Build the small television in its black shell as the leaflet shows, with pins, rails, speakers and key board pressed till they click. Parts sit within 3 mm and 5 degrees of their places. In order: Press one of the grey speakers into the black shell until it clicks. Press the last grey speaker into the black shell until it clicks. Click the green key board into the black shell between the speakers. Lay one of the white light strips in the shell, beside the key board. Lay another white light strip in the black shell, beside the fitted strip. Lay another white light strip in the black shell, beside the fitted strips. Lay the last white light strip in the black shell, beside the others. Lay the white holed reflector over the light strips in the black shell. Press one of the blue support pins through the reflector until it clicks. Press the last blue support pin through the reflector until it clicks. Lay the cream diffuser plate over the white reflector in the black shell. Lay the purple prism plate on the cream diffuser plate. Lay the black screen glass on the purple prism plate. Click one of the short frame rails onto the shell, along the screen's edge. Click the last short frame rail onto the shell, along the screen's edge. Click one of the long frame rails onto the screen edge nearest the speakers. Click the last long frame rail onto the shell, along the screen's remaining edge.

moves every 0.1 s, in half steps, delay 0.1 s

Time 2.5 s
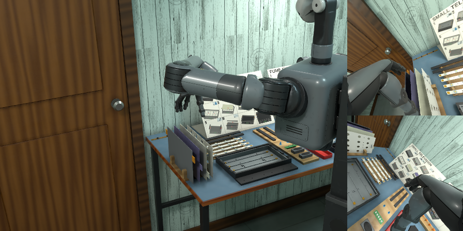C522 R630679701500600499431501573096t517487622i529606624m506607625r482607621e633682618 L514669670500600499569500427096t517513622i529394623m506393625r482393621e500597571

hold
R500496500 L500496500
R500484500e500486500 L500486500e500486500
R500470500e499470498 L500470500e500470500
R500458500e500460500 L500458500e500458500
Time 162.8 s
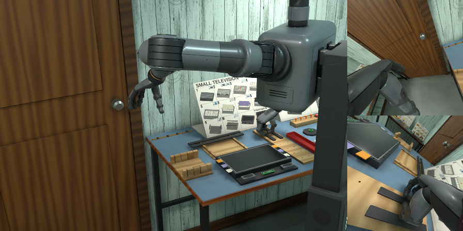C522 R609732736500600501402500480004t517531608i525559609m506544572r487540564e653627684 L471640617500600499580499440096t517513622i529394623m506393625r482393621e491563518

Rm500500497r500500497
R500500500t504523487m500500497r500500497
R500492500m500500497r500500497
R499482498
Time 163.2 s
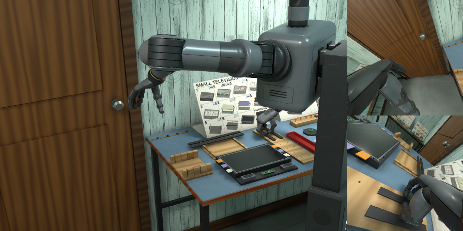C522 R609732736500600501402500480004t517531608i525559610m506544569r487540560e654626684 L471640617500600499580499440096t517513622i529394623m506393625r482393621e491563518

R490466488m500500497r500501497
R476454470
R459454443502500499500
R443460425502502499500m500501498r500501499
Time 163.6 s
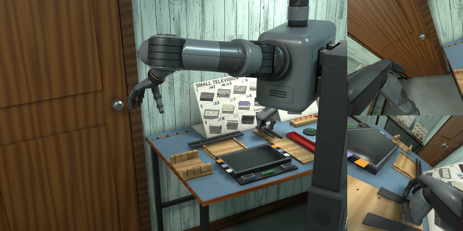C522 R606726733500600501402500480004t517531608i525559609m506544566r487541557e661620685 L471640617500600499580499440096t517513622i529394623m506393625r482393621e491563518

R435470416501502497500
R433478417
R432484415
R432486415499500498500
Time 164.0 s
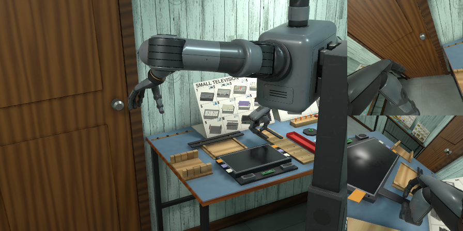C522 R591718714502600502402503481004t517531609i525559609m506545564r487542557e666610687 L471640617500600499580499440096t517513622i529394623m506393625r482393621e491563518

R432490415501500497500
R433492417502502499500
R434496418501502497500
R438496423
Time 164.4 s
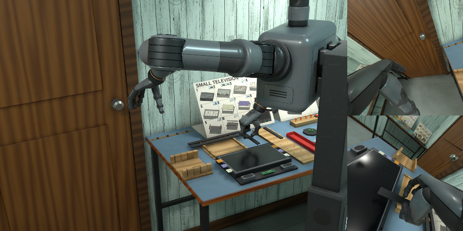C522 R577717695504600503402505482004t517531609i525559609m506545564r487542557e657606694 L471640617500600499580499440096t517513622i529394623m506393625r482393621e491563518

R451496441e428474543
R468500456e427476534
R476500466e414462535
R480500468499502498500e405462534
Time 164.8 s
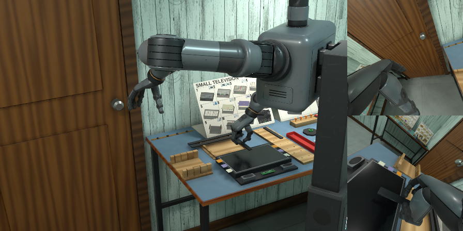C522 R567717684505600503402505482004t517531609i525559609m506545564r487542557e645601701 L470640617500600499580499440096t517513622i529394623m506393625r482393621e491562518

R477500472e413468524
R473502465e419482513
R457504442501500497500
R443510427502500496500
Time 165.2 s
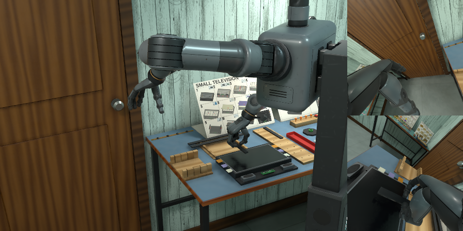C522 R561717675505600503402506483004t517531609i525559609m506545564r487542557e621595707 L471640617500600499580499440096t517513622i529394623m506393625r482393621e491562518

R439514425e404522487
R446518433502500496500e437536483
R464520450e459534483
R479518471e470526486
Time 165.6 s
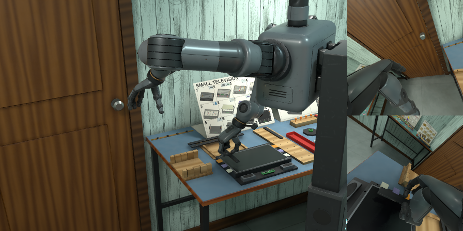C522 R550720662508600504402508483004t517531609i525558609m506545564r487542557e607599704 L470641617500600499580499440096t517513622i529394623m506393625r482393621e491563518

R491510486
hold
hold
R500500500
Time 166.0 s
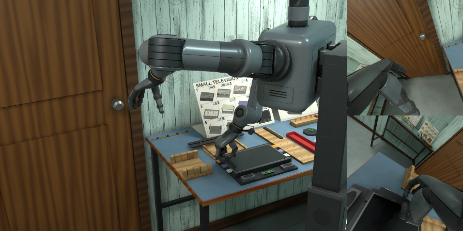C522 R547722657508600504402509483004t517531609i525559609m506545564r487542557e603602702 L471640617500600499580499440096t517513622i529394623m506393625r482393621e491563518

R499504498501500502500
R496512493501498502500
R494516490501496502500
R494514494501496502500
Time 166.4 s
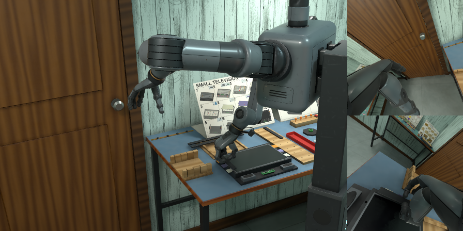C522 R546724656507600505402508482004t517531609i525559609m506545564r487542557e602604701 L471640617500600499580499440096t517513622i529394623m506393625r482393621e491563518

R497512499
R499512498
R500510500t504524485r500501500
hold
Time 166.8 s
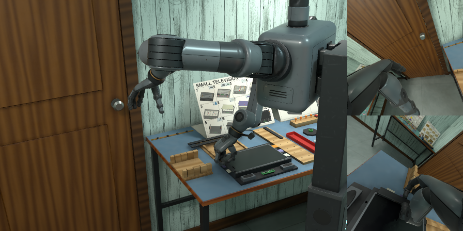C522 R546726656507600505402507481004t517531609i525558609m506545564r486542556e603606701 L471640617500600499580499440096t517513622i529394623m506393625r482393621e491563518

hold
hold
R500510500
R500518500
